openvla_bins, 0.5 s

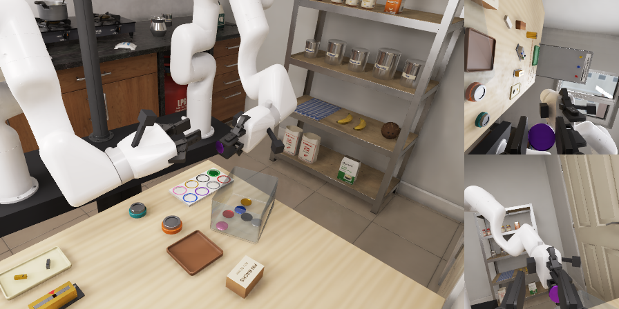R -105 -50 791, 80 -45 40, 60 61 -51, 37. L -7 -23 867, -62 50 -60, 10 -72 -69, 31. Camera 1399, 7 -85 -52

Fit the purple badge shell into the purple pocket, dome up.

145 129 143 145 138 126 107 118 105 125 107 89 161 80
